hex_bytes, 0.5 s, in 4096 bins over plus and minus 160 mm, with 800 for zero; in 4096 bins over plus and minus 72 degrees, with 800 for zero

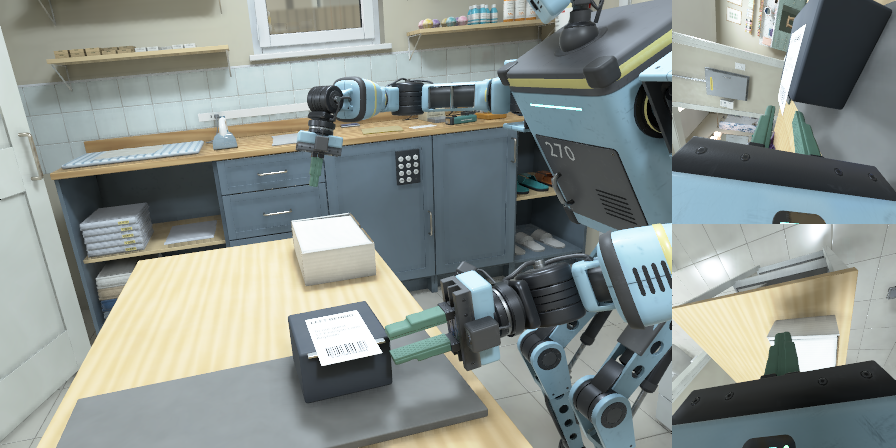R -80 269 1195, -23 95 -23, 95 27 16, 0. L 49 330 520, -97 14 -20, 13 99 4, 26. Base. Camera 1220, -3 31 95, 100 9 0

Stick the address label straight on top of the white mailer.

800800800800800800FFF8047FB98D8158007F7C37800800800
